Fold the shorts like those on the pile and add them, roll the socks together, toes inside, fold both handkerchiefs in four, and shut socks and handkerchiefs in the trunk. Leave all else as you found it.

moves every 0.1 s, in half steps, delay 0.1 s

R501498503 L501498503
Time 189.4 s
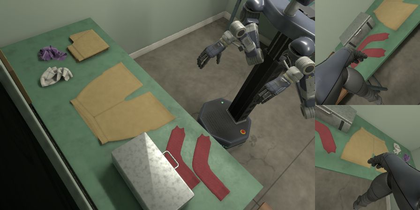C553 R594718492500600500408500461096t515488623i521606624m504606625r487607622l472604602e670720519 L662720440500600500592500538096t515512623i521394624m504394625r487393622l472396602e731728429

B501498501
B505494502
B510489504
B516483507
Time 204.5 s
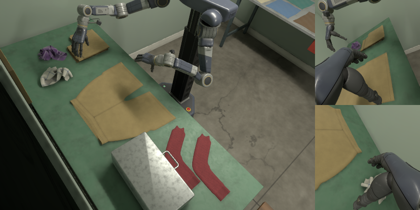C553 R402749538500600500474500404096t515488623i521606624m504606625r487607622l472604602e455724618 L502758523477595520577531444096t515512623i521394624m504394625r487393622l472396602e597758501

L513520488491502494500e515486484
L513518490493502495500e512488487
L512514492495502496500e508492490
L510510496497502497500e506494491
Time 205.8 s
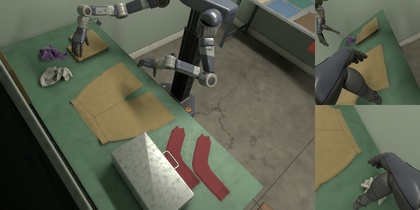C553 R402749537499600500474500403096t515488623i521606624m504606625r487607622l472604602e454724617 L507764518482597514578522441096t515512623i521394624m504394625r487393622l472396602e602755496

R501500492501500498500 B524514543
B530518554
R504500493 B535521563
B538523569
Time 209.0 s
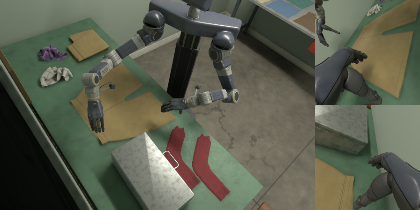C553 R445761414500600500525500403096t515488623i521606624m504606625r487607622l472604602e452737509 L545776449478597503597522487096t515512623i521394624m504394625r487393622l472396602e640768477

hold
R503512500500498500500t500501501i500499501m500498500r500498500l500499501 L502508503499506498500t500499500i500501500m500502500r500502500l500501501
R502524499500496500500t500504501i500498501m500499500r500495500l500496502 L501514504498512497500t500496501i500502501m500501500r500505500l500504502
R502528499t500517504i500490503m500493501l500497502 L499516506498514494500t500483504i500510503m500507501r500505500l500503502
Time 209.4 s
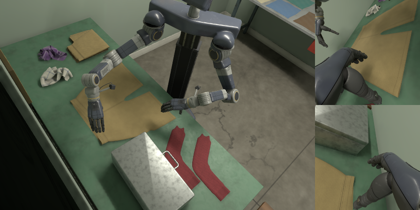C553 R445763414500600500526500403096t515489623i521605625m504605625r488605622l472603603e452737509 L546778449479598503596521483096t515511623i521395624m504395625r487395622l472397603e640767476

R502528499500496500500t500506501i500494501m500495500r500495500 L501518507498514494500t500494501i500506501m500505500r500505500
R503528500i500496500m500496500 L501518507498514497500i500504500m500504500
R503526500498496501500t500498499i500501499m500496500r500495500l500497501 L502516506498516497500t500502499i500499499m500504500r500505500l500503501
R503526500498496501500t500500499i500504498m500496500l500497502 L502516506498516494500t500500499i500496498m500504500l500503502
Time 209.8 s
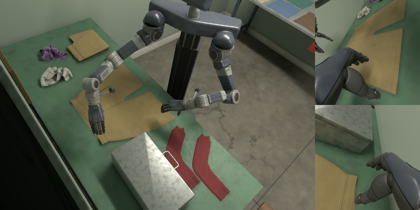C553 R445770413500600501528500404085t515497625i521595627m504600626r488599622l472601604e453739509 L545782450483598504595518473085t515503625i521405627m504400626r488400622l472399604e639766474

R503528498500496500500t500503500i500501498m500496500r500495500 L499516506498514494500t500497500i500499498m500504500r500505500
R503528498500496500500t500503500i500498498m500496500l500496502 L499516506496514495500t500497500i500502498m500504500l500504502
R502526499t500505501i500504499m500499500r500499500l501497501 L502516506496514495500t500495501i500496499m500501500l501503501
R503526500500496500500t500502500i500504499m500497500r500497500l500501500 L502516506498514494500t500498500i500497499m500503500r500503500l500499500
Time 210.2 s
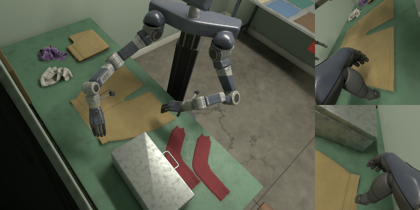C553 R445776412500600500531500405079t515500625i521593626m504595626r488594622l472596606e455742508 L545785451487599503591513462079t515501625i521407626m504405626r488406622l472404606e638765471

R503526500500496500500t500502499i500495499m500496499r500495500l500496502 L501516507499514496500t500497499i500505499m500504499r500505500l500504502
R503528500500496500500t500501499i500491499m500496500l500494502 L501516507498514497500t500499499i500509499m500505500r500505500l500506502
R502528499500496500500t500503500i500490500m500495500r500495500l501492503 L501516507496514495500t500497500i500510500m500505500r500505500l501508503
R502526499t500505500i500495500m500495500r500495500l500495501 L501516507498514494500t500495500i500505500m500505500r500504500l500505501
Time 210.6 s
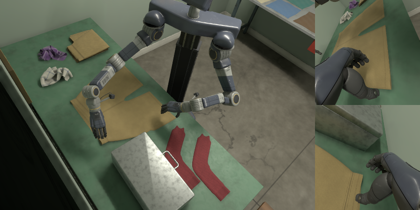C553 R446782412500600501534501406073t515503624i521590625m504591625r488590622l472590609e456743508 L546789452491600503587509452072t515497624i521410625m504410625r488411622l472410609e637764468

R504526499498496501500t500505500i500495500m500495500r500495500l500497500 L501516507498514494500i500505500m500505500r500505500l500503500
R504526499498496501500t500504500i500496500m500495500r500496500l500499499 L501516504496514495500t500496500i500504500m500505500r500504500l500501499
R503526500500496500500t500505500i500495500m500495500r500495500l499501499 L501516504498514497500t500495500i500505500m500505500r500505500l499499499
R502528499500496500500t500505500i500495500m500495500l499503498 L501516507499514496500i500504500m500505500r500504500l499497498e494490482
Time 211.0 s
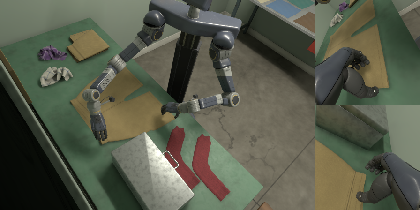C553 R446788411500600500537500407061t515508624i521583626m504584625r488584622l474583611e458745507 L546793453495600502582505443060t515492624i521417626m504416625r488417622l474417611e635762465

R502528499t500504500i500495500m500495500r500495500l499499498 L501516507498514494500t500495500i500505500m500505500r500505500l499501498
R503526500500496500500t500504500i500496500m500495500r500496500l499502499 L501516507496514495500t500496500i500504500m500504500r500504500l499498499
R503524500500496500500t500504500l499508498 L501514507498514497500t500496500m500503500l499492498
R503514500t500502500m500499500l500505499 L501508504t500496500i500502500l500496499
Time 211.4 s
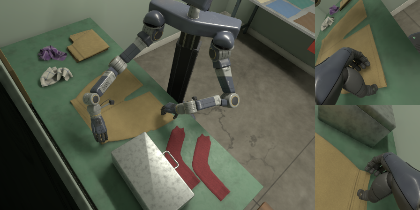C553 R446795411500600500539500408049t515513624i521578626m504578625r488578622l473583610e460746506 L546797454499600500575501434049t515486624i521422626m504422625r488422622l473417610e633761462

Rt500508499i500495499m500498499l500502499 Lt500491499i500505499m500503499l500498499
Rt500502500i500498500m500499500l500493500 Lt500499500i500501500m500501500l500507500
Ri500501500l500492500 Li500499500m500499500l499504500
Rm500501500l500494500 Ll500504500
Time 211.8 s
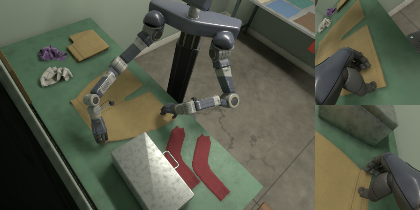C553 R446796411500600500540500408042t515518624i521575625m504576625r488577622l472583609e460746505 L546797454500600500574500432041t515481624i521425625m504424625r488423622l472417609e633760461

L501500502m500499500l500503500
hold
L502500503
hold
hold
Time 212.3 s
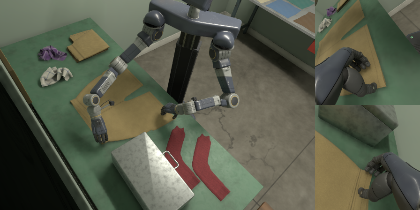C553 R446796411500600500540500408045t515517624i521577625m504577625r488577622l472579609e460746505 L546797454500600500574500433045t515483624i521424625m504423625r488423622l472420609e633761462

hold
L501500502
R501502502 L501502502
L501506502
R501502502 L501506502
L501506502
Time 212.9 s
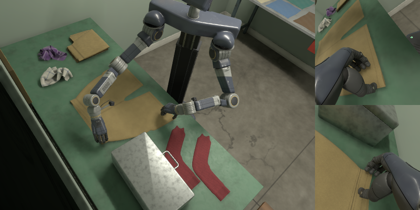C553 R446797410500600500540500408045t515517624i521577625m504577625r488577622l472579609e460746505 L546798454500600500574501433045t515483624i521424625m504423625r488423622l472420609e633761462

R502502503 L501506502
R502502503 L501504502
R501502502 L501504502
R501502502 L501506502
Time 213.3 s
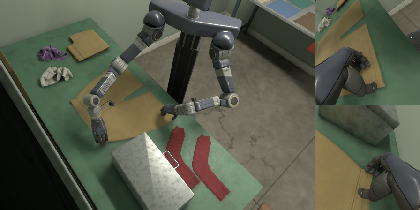C553 R446797411500600500540500408045t515517624i521577625m504577625r488577622l472579609e460746505 L546800455500600500574501433045t515483624i521424625m504423625r488423622l472420609e633761462

R501502502 L501506502
R502504503 L501504502
R502504503 L501504502
R501504502 L501506502
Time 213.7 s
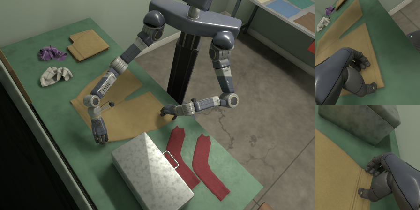C553 R446798411500600500540500408045t515517624i521577625m504577625r488577622l472579609e461746505 L546801455500600500574500433045t515483624i521424625m504423625r488423622l472420609e633762463

R501504502 L501506502
R501504502 L501506502
R500506503
R501504502 Li501499500
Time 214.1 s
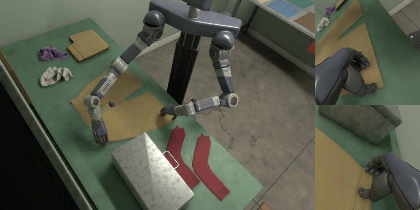C553 R446800411500600500540500408045t515517624i521577625m504577625r488577622l472579609e461747505 L546802455499600501574501433045t515484624i521424625m504423625r488423622l472420609e633762463

hold
Lt500499500m499500501
hold
Lt499499500i500499501
R501500502 L503506500i500498501
R501502502
R501502502
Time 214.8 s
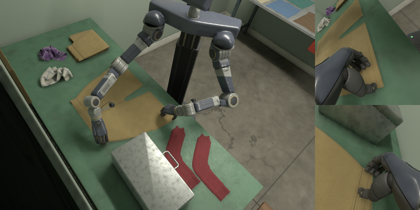C553 R446800411500600500540500408045t515517624i521577625m504577625r488577622l472579609e461747505 L546802455499600501574501433044t515483624i521424626m504423625r488423622l472420609e633762464

R501502502
R501504502
R501504502 Li501498500
R502504503m500500501
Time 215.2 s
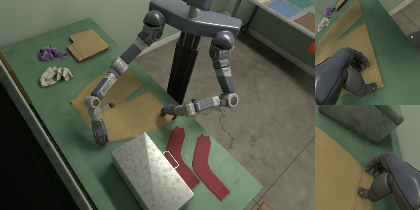C553 R446801410500600500540500408045t515517624i521577625m504577625r488577622l472579609e462747504 L546802455499600501574501433044t515483624i521424626m504423625r488423622l472420609e633762464

R502506503
R500506503
hold
Ri501500500
R501508504m499500500 Lt501501500
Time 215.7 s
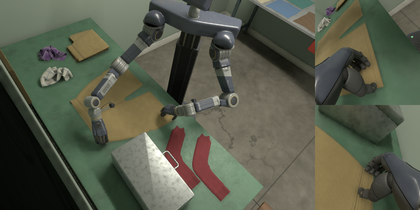C553 R446801410500600500540500408045t515517624i521577625m504577625r488577622l472579609e462747504 L546802455499600501574501433045t515483624i521423625m504423625r488423622l472420609e633762464

Rt499500500
hold
Rm500501501
hold
R500508503 Li501498500
Ri500501500 Lm500499500
hold
Rt500503500i499499500m500499500r500494500l500494500 Lt500497500i500501500m500501500r500506500l500506500
Rt500508499i499496500m500498500 Lt500491499i500504500m500503500
R501506504t501513498i500493499m500497499 Lt501485497i500508499m500504499
Rt501514498i500493499m500496499r500498500l500498500 L500504500t501485497i500509499m500505499r500502500l501502500
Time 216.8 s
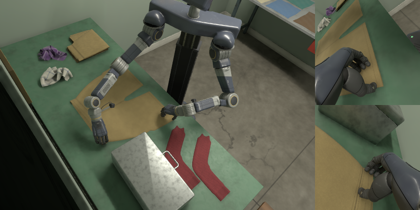C553 R446801410500600500540500408043t515517624i521576625m504576625r488573622l472575609e462747504 L546802455499600501574501433042t515481624i521423625m504423625r488427622l472425609e633762464

R501506502t501515497i500492499m500495499r500497500l500497500 Lt501488498i500509499m500506500r500503500l501503500
Rt500510498m500496500r500497500l500497500 L503504500t500495499m500504500r500503500l500503500
Rt500509498i500495499m500496500r500496500l500496500 Lt500498500i500506499m500504500r500504500l500504500
Rt499503500i500497500r500496500l500496500 L503506500t500501501i500504500r500504500l500504500
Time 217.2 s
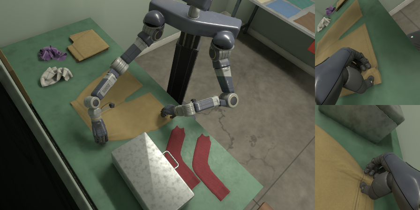C553 R446802410500600500540500408022t516532622i521568624m504570624r488569622l472571609e462747504 L546802455499600501574501433020t516465621i521431624m504430624r488431622l473429609e632762463

R501506504t499499501i500499500m500499501 Lt499504501i500502500r500504500l500504500
Rt499497501m500499501r500497500l500497500 Lt499505502m500501501
Rt499496501 Lr500502500l500502500
R501508504t499495502i500500501r500498500l500498500 Lt500504502i500500501
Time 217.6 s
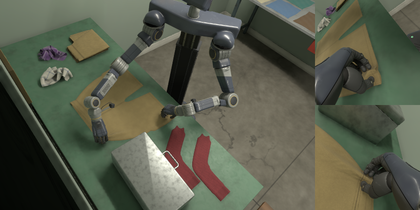C553 R446802410500600500540500408020t516533622i521566624m504568624r488565622l472567609e462747504 L546802455499600501574501433021t515469623i521433624m504432625r488435622l472433609e632762464

Rt499496501i500501501m500500501l500499500 Lt500503501
Rt499495501i500502501m500501501r500502500l500502500 L504504499t500505501i500499501m500499501r500497500l500498500
Rt499494501i500501500m500500501r500504500l500504500 Li500500501m500501500l500497500
Rt499494502i500501501 L503506500m500501500r500496500l500496500
R501508504t500499501i500500501m500501501r500497500l500497500 Lt500498500i500501500m500501500r500503500l500503500
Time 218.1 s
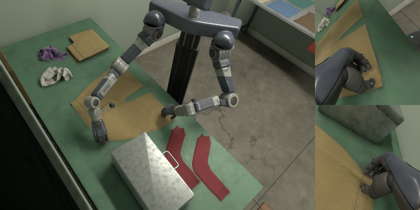C553 R446801410500600499540499408023t515529623i521566625m504567625r488566622l472568609e462747504 L546801455499600501574501433025t515472624i521432626m504432625r488434622l472432609e633762463

Rt500507499i500496499m500499500 Lt500493499i500504499m500502500r500505500
R501508504t501514496i500492498m500496499r500495500l501495500 Lt501489497i500506498m500503499
Rt501512497i500493498 Ll500502500
R501506504t501512496i500493498m500497499 Lt501489497i500508498m500504499
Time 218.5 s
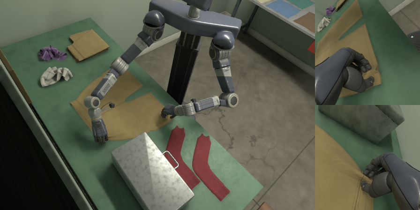C553 R446802410500600500540500408012t516536622i521562624m504564624r488562622l472564609e462747504 L546802455499600501574501433016t515465622i521435625m504434625r488438622l472435609e632762463

Rt500508498m500498500r500498500l500498500 Lt501489497i500508498m500504499
Rt501511496i500493498m500497500 Lt502484494i500511497m500505499
Rt501511496i499492498 Lt502486494i500510497m500505499r500502500l500502500
Rt501510496m500497500r500498500l500499500 L503504500t501491496l500503500
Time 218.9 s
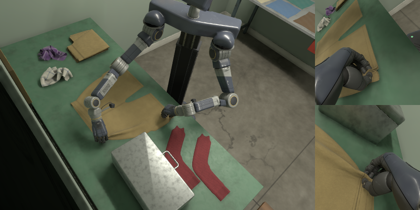C553 R446802410500600500540500408005t517541621i521560624m504561623r488560622l473562609e462747505 L546802455499600500574501433001t516455620i521440624m504438624r488438621l472436609e632762463

R500506503t500508497i499493498m500498500l500498500 Lt501494498i500507498r500503500
Rt500506498i500494498r500498500 L503506500t500496499i500506499m500502500
Rt500504499i500495499m500499500 Lt500498500i500505499l500501500
Rt500502500i500496500m500500501l500499500 Lt500500501i500504499r500502500l500501500
Rt500501500i500497500 Lt500502501i500503500m500501500l501502500
Rt500506498i500494498m500498500r500499500l500499500 Lt500498500i500504499m500502500
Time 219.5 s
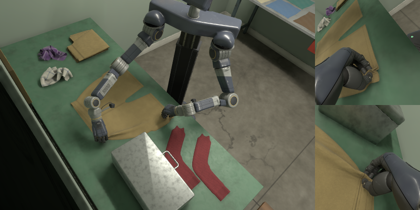C553 R446802410500600500540500408005t516540622i521560625m504560624r488558622l473560609e462747504 L546802455499600500574501433002t516456621i521440624m504439624r488441622l472440609e632762464

Ri500494498r500498500l500499500
Rt501513495i500491497m500497499 Lt501491497i500508498m500504499r500501500
Rt501515494i499490497m500496499 Lt501489496i500509498r500502500l500501500
Rt502520491i499487495m500495498 L503506500t502483492i499513496m501506498
R501508504t502521491i499486495m500495498l500499500 Lt502482491i499513495m501507498r500502500l500501500
Rr500499500 L504506499t502481491i499514495l500501500
Rt502521490m500494498
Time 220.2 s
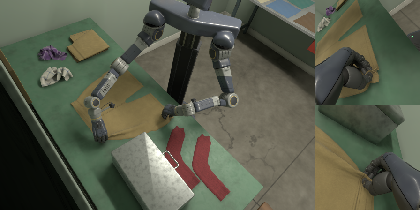C553 R446802410500600499540499408003t516541622i521559625m504559624r488557622l472558609e462747504 L546802455499600501574501433000t516456622i520441625m504441624r488444622l473442609e632762463

Rt502521490i499484494r500498500l500499500 Lt503480490m500507497r500501500l500501500
Li500515494r500502500l500501500
Rl500499500 Ll500501500
R500508503
Rt502522490m501494498
hold
hold
Rr500498499l500499500
Rm500493498
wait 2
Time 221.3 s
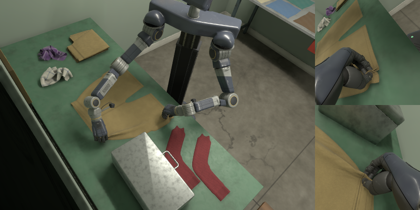C553 R446801410500600500540500408002t516542622i521560625m504558624r487555622l472556609e462747504 L546802455499600500574501433000t516455622i521441625m504441624r488446622l473444609e632762463

R499496506i500483494 L502482503502502499500
R498486507 L499460506504502502500
R498478504t502523489i499483494 L496448508504500505500m500508497
R498472504m500493497r500498500l500499500 L497446512504500505500
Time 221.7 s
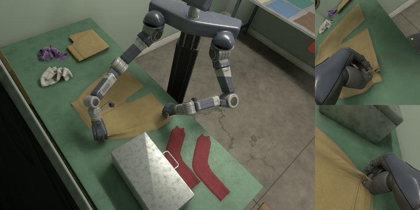C553 R446800411500600500540500408002t517541622i522559625m504558625r487555622l472556609e461747505 L545796455498600503573503432000t516455622i522441625m504441624r488446622l473444609e632761462

R498472507i498483493 L496448514504500505500
R499474506 L494450515504500505500t502480490m501507497l500501500
R498478504m501493497 L490450516505500503500i499515494e494484482
R497478505 L490452516504500502500e493482478
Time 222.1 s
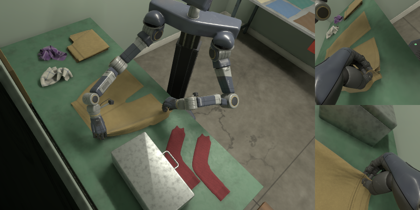C553 R445795412500600500540500408002t516541622i521559626m503557625r487553622l472555609e460746506 L543785458494600505573508433000t516455622i522441625m504442625r488446622l473444609e632760460

R497480505 L488452520502500503500e489484480
R497480505 L487452523502500503500
R497480505 L486454524502500503500
R497482505 L484456525502500503500
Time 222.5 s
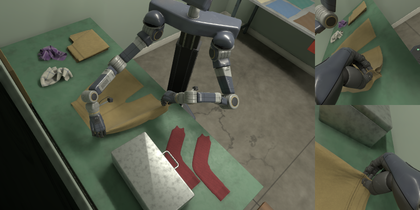C553 R444791412500600500540500408002t516541622i521559626m504557625r487553622l472555609e459745507 L540774462493599507573510433000t516455622i522442625m504442625r488446622l472445609e630756456

R497484505 L481458528502500503500
R495484507 L481460528
R495482507 L481462531501500502500
R495482507 L479464532
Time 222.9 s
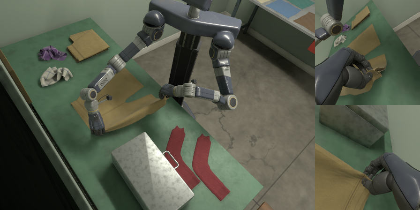C553 R443787413500600500540500408002t516541622i521559626m504557625r487553622l472555609e458745507 L536766468491599509573512433000t516455622i522442625m504442625r488446622l472445609e625753452

R495484507 L478466533
R495486507 L477468536
R495486507 L474470538e468478479
R495486507 L475474536
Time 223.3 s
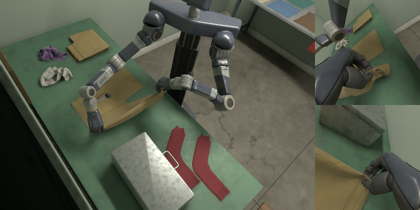C553 R442784415500600500540500408002t516541622i521559625m504558625r487553622l472555609e457744508 L530758475491599509573513433000t516455622i522442625m504442625r488446622l473445609e619750448

R498490504 L486484524
R500494503
hold
hold
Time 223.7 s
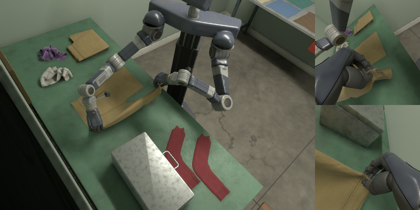C553 R441783415500600500540500408002t516541622i521559625m504558625r487553622l472555609e456743508 L527756479491599509573513433000t516455622i522442625m504442625r488446622l472445609e614747445

hold
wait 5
B498497500
B493488500
B487476500
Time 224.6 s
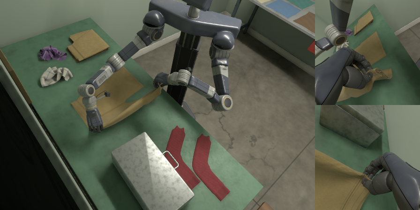C553 R441783415500600500540500408002t516541622i521559625m504558625r487553622l472555609e456743509 L527756479491599509573513433000t516455622i522442625m504442625r488446622l473445609e614747446

B481465500
B476457500
B472451500
B470447501
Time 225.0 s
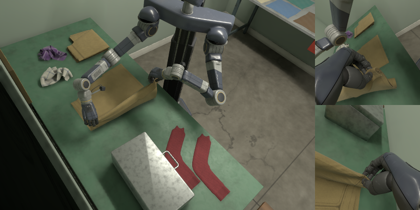C553 R431782427500600500540500408002t516541622i521559625m504558625r487554622l472555609e445743521 L517756491491599509573513433000t516455622i522442625m504442625r488446622l473445609e604747458

L503500500 B469446501
B471448500
B473452500
B477459500
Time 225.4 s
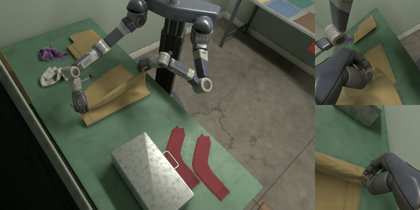C553 R413782448500600500540500408002t516541622i521559625m504558625r487554622l472555609e428743541 L500756512491599509573513433000t516455622i522442625m504442625r488446622l473445609e587747479

B482469500
B489479500
B495490500
hold
